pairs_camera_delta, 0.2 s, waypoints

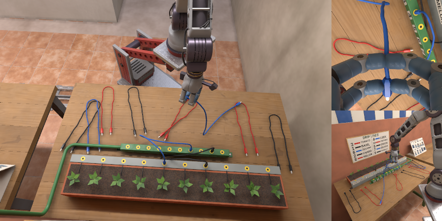R 102 -43 820, 0 59 80, -47 71 -53, 0, tips 19 -6 129, 18 4 129, -18 11 129, -18 -12 129. Base. Camera 939, 1 -49 -87

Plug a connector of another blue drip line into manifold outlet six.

position x=-37 y=+79 z=+10 rotation rx=-28.9 ry=+19.7 rz=+18.2 thumb thumb_x=-1 thumb_y=+17 thumb_z=-13 index index_x=+0 index_y=-26 index_z=-22 middle middle_x=+0 middle_y=-25 middle_z=-19 ring ring_x=+0 ring_y=+25 ring_z=-17 | base forward=+0 left=+0 turn_left=+0.0
